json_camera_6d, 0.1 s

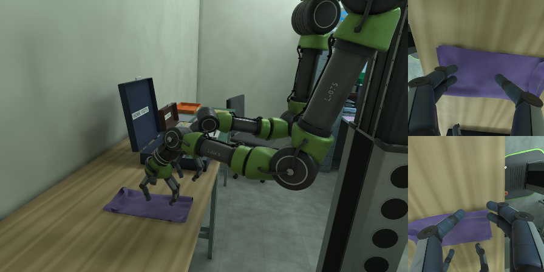R -61 152 985, -3 97 25, 96 9 -25, 38, tips 0 -28 145, 12 27 147, -12 27 147. L -147 211 864, -1 93 37, -99 -7 14, 67, tips 0 43 146, 12 -40 146, -12 -42 147. Base. Camera 1356, 5 -95 -31
{"right": {"position": [-0.061, 0.152, 0.985], "rotation": [0.264, -0.238, 0.935, 0.964, 0.092, -0.249], "gripper": 0.038, "thumb": [0.000, -0.028, 0.145], "index": [0.012, 0.027, 0.147], "middle": [-0.012, 0.027, 0.147]}, "left": {"position": [-0.147, 0.211, 0.864], "rotation": [-0.158, 0.367, -0.917, -0.987, -0.068, 0.143], "gripper": 0.067, "thumb": [0.000, 0.043, 0.146], "index": [0.012, -0.040, 0.146], "middle": [-0.012, -0.042, 0.147]}, "base": [0.000, 0.000, 0.000]}

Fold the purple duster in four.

{"right": {"position": [-0.070, 0.169, 0.963], "rotation": [0.218, -0.226, 0.949, 0.976, 0.075, -0.206], "gripper": 0.038, "thumb": [0.000, -0.028, 0.146], "index": [0.012, 0.027, 0.147], "middle": [-0.012, 0.027, 0.147]}, "left": {"position": [-0.128, 0.216, 0.851], "rotation": [-0.160, 0.377, -0.912, -0.987, -0.067, 0.145], "gripper": 0.047, "thumb": [0.000, 0.031, 0.146], "index": [0.012, -0.029, 0.146], "middle": [-0.012, -0.030, 0.147]}, "base": [0.000, 0.000, 0.000]}
